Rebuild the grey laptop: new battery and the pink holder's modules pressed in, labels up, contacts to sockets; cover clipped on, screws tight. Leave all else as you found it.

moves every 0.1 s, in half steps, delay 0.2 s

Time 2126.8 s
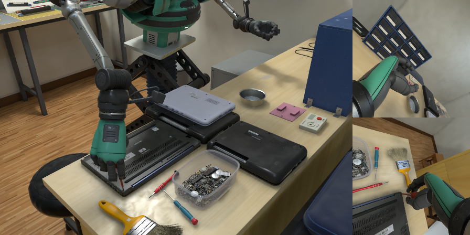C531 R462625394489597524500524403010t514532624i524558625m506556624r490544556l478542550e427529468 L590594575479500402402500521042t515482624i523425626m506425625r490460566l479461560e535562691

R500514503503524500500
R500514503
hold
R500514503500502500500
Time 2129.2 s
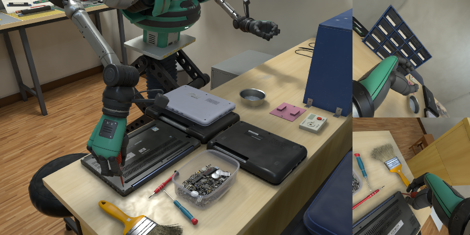C531 R462622395497596527466524409010t516533624i524558625m506556625r490544556l478542550e428530467 L590594575479500402402500521042t515482624i523425626m506425625r490460566l479461560e535562691

R500492500t502517495i498491497
R499486502500506500500
R502488504500542500500
R502496507501582498500t502517494m500496498
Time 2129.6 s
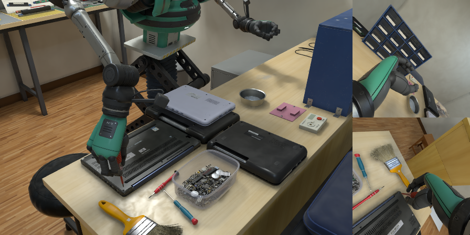C531 R462621395497596527466525409010t516532624i524559625m506556625r490544556l478542550e428530467 L590594575479500402402500521042t515482624i523425626m506425625r490460566l479461560e535562691

R506500512501604498500
R511500519502608501500
R517500527502608501500
R519500534503608500500
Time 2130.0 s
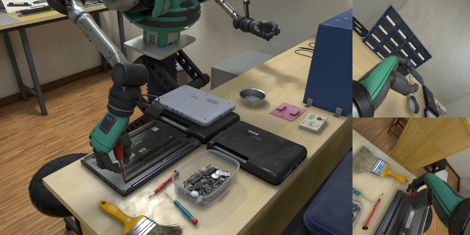C531 R464620397514596523421525444010t517533624i524559625m506557625r490544556l478542550e430534465 L590594575479500402402500521042t515482624i523425626m506425625r490460566l479461560e535562691

R524500537503608500500
R527500540503608500500
R531500541503608500500
R533498542503608500500
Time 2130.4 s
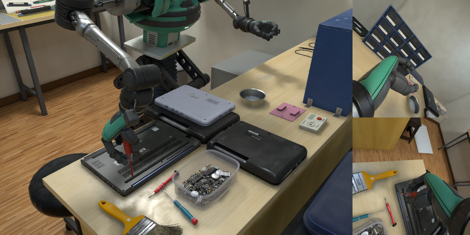C531 R469620403527596507405525516010t517533624i524559625m506557625r490544556l478542550e433543462 L590594575479500402402500521042t515482624i523425626m506425625r490460566l479461560e535562691

R536498545503608500500
R536498545503608500500
R534498543504608498500e484472510
R534498540503608497500e482462513
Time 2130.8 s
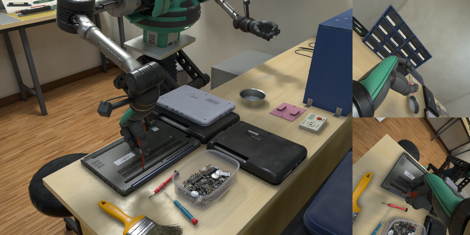C531 R476620411523596486444525579010t517533624i524559625m506557625r490544556l478542550e433545462 L590594575479500402402500521042t515482624i523425626m506425625r490460566l479461560e535562691

R534498535503608497500e482452516
R530502532503608500500
R527498524501608498500
R522504520503608497500t501517494
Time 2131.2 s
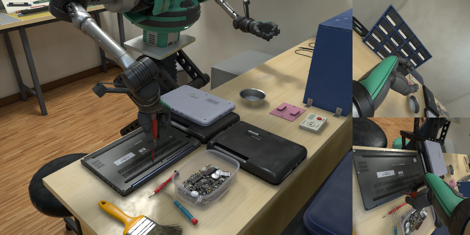C531 R482621418507596474516525595010t517533624i524559625m506557625r490544556l478542550e430538464 L590595575479500402402500521042t515482624i523425626m506425625r490460566l479461560e535562691

R516506513503608497500
R511504506501602498500
R506502502500566497500
hold
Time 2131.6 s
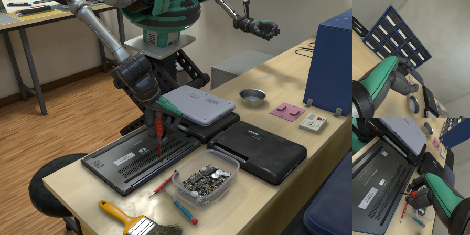C531 R486621422486596477578525557010t516533624i524559625m506557625r490544556l478542550e428527468 L590594575479500402402500521042t515482624i523425626m506425625r490460566l479461560e535562691

R500500500498504499500
hold
hold
R500498503497456500500
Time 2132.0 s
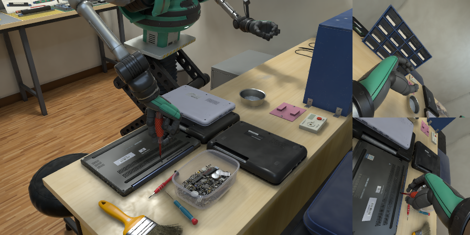C531 R486622422483596480588524540010t516533624i524559625m506557625r490544556l478542550e427523470 L590594575479500402402500521042t515482624i523425626m506425625r490460566l479461560e535562691

R499498504496412502500
R500500503494394501500
R499500502496392499500
R496500502496392499500
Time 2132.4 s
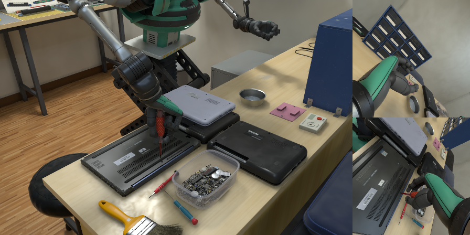C531 R487622423492596473566526571010t516533624i524559625m506557625r490544556l478542550e428526469 L590594575479500402402500521042t515482624i523425626m506425625r490460566l479461560e535562691

R496500502497400500500
R496500502497436500500
Rt500516495
R498498499500496500500
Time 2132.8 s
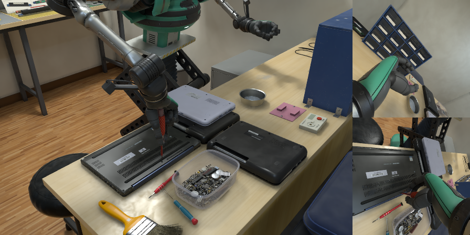C531 R487622423514595473502527596010t516533624i524559625m506557625r490544556l478542550e430534465 L590595575479500402402500521042t515482624i523425626m506425625r490460566l479461560e535562691

hold
R500500500
R500500500499492502500
R497500500499456502500
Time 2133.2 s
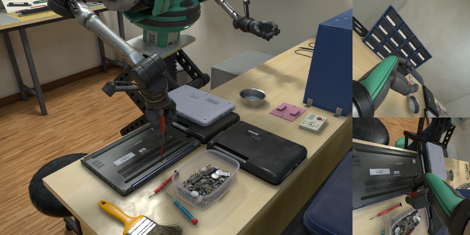C531 R487622423516595473497527596010t516533624i524559625m506557625r490544556l478542550e430535465 L590594575479500402402500521042t515482624i523425626m506425625r490460566l479461560e535562691

R496498499499418502500
R497500497499398502500
R497500497497394503500
R497500497496392502500
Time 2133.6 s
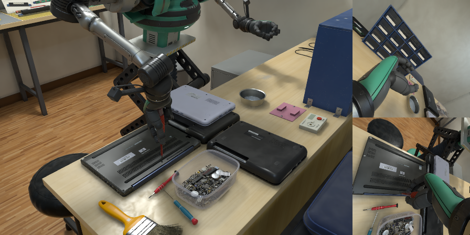C531 R487621423525595481460528587010t516533624i524559625m506557625r490544556l478542550e431538464 L590594575479500402402500521042t515482624i523425626m506425625r490460566l479461560e535562691

R497500497497398500500
R498498499499436502500
R500500500499476502500
hold
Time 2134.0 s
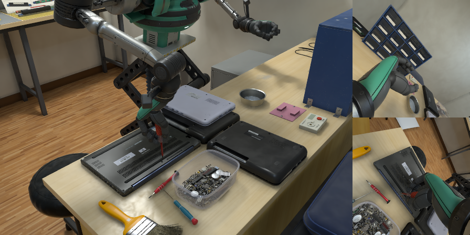C531 R486622423531595501412528538010t516533624i524559625m506557625r490544556l478542550e432542463 L590595575479500402402500521042t515482624i523425626m506425625r490460566l479461560e535562691

hold
R500498497499458502500
R500498497499414502500
R501498496497394500500e492480507
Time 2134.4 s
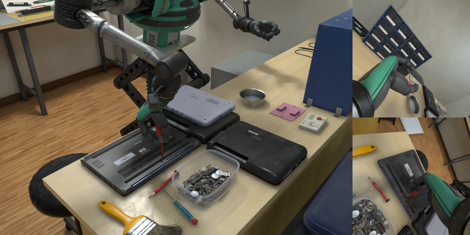C531 R486622423530595503409528531010t516533624i524559625m506557625r490544556l478542550e432542462 L590595575479500402402500521042t515482624i523425626m506425625r490460566l479461560e535562691

R501500496497394500500
R500500497497394500500
R500498500497400500500
R500498500497436500500
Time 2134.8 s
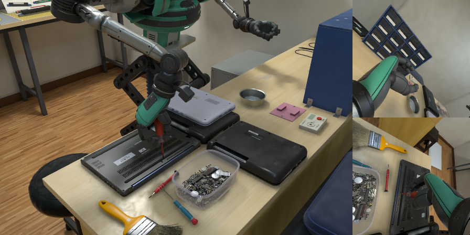C531 R486622423520595522413527459010t516533624i524559625m506557625r490544556l478542550e431538464 L590595575478500402402500522042t515482624i523425626m506425625r490460566l479461560e535562691

hold
hold
R500500500500500500500
hold
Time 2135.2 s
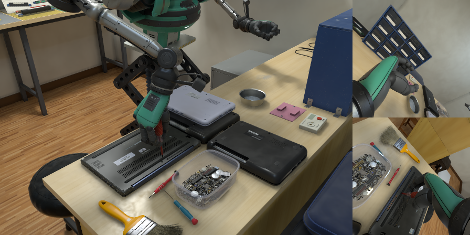C531 R486622423510596527434527430010t516533624i524559625m506557625r490544556l478542550e430532466 L590595575479500402402500521042t515482624i523425626m506425625r490460566l479461560e535562691

hold
R503498500500458500500
R505498497499414502500
R505498497497394500500e485462521
R504500501497392500500
